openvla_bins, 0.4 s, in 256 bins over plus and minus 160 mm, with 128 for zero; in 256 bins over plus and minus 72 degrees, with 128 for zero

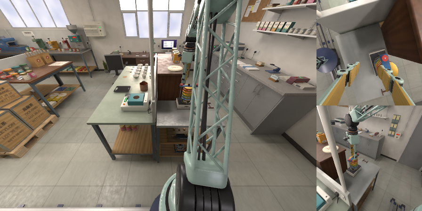R 245 -246 981, 0 77 64, 42 -58 70, 70. Base. Camera 805, 0 -78 -63

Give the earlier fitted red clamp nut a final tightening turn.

128 147 98 128 113 116 101 128 128 128
